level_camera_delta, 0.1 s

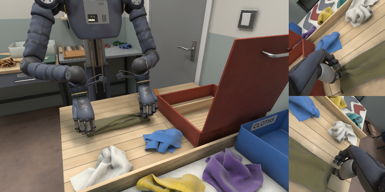R -221 457 589, -7 99 15, 43 16 -89, 12, tips 15 33 124, 21 60 125, 4 60 125, -12 61 122, -28 62 109. L -1 455 698, -7 99 15, -41 -17 90, 12, tips 15 -33 125, 21 -60 125, 4 -60 125, -13 -61 121, -27 -63 109. Base. Camera 1304, 0 46 89, 100 -1 0

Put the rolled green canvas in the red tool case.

R501485505497500497499t500500500i500500500m500500500r500499500l500500500 L496486503497501500499t500500500i500500500m500500500r500500500l500500500 B500500500
